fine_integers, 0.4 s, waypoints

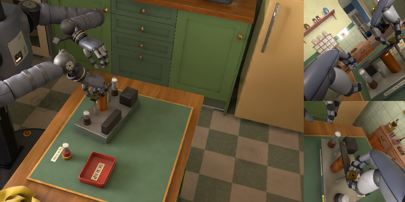R 519 -169 163, 0 1 -100, 81 59 0, 17, tips 15 30 124, 25 63 125, 5 61 124, -10 42 56, -22 41 51. L 489 5 182, 49 -23 -84, -76 36 -55, 37, tips 15 -21 125, 24 -73 126, 6 -73 125, -10 -40 66, -21 -39 60. Camera 881 -1162 1073, -10 74 -66, 98 19 7
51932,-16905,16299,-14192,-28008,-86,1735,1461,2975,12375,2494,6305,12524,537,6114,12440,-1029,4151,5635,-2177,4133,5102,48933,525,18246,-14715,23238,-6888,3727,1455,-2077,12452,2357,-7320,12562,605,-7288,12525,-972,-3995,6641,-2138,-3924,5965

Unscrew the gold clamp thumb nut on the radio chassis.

51885,-16905,16293,-14398,-27875,-27,2235,1500,2648,12393,2513,6624,12550,536,6435,12481,-1012,4136,5643,-2179,4037,5200,48887,510,18283,-14709,23235,-6894,3766,1466,-2056,12454,2354,-7352,12587,602,-7307,12531,-974,-3997,6646,-2093,-3967,5892
